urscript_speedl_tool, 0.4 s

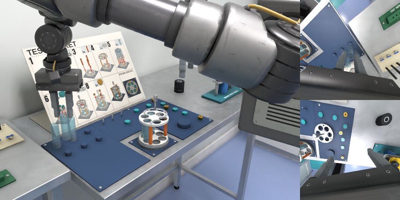R 140 347 1035, 0 100 -1, 37 0 93, 104. L -234 368 718, 0 100 0, -100 0 4, 25. Base. Camera 492, 0 42 91, 100 -1 0

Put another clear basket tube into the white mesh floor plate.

speedl(in_tool([0.000, 0.000, 0.000, 0.00, 0.00, 0.00]), a=5) # right
rq_move(14) # right
speedl(in_tool([-0.021, -0.089, -0.187, 0.00, 0.01, 0.14]), a=5) # left
rq_move(207) # left
set_base([0.000, 0.000, 0.000])
